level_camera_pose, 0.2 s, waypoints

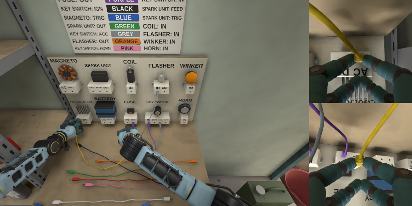R -126 561 429, -26 62 74, -94 0 -34, 6, tips 18 -12 130, 19 10 130, -19 6 130, -19 -4 130. L -416 608 531, 6 39 92, -100 -3 7, 5, tips 18 8 129, 19 -12 131, -19 -5 131, -19 4 132. Base. Head 0 41. Camera 1500, 0 66 76, 100 0 0
R468640357474562574406500466006t500500500i500500500m500500500r500500500 L396652383506539592400497507005t500500500i500500500m500500500r500500500 B500500500 E500500

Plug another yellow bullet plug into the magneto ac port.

R468640357474562574406500466000t500515493i501475486m500476485r500525484 L396652384505537593400498506000t500468476i501548455m500545451r500455451
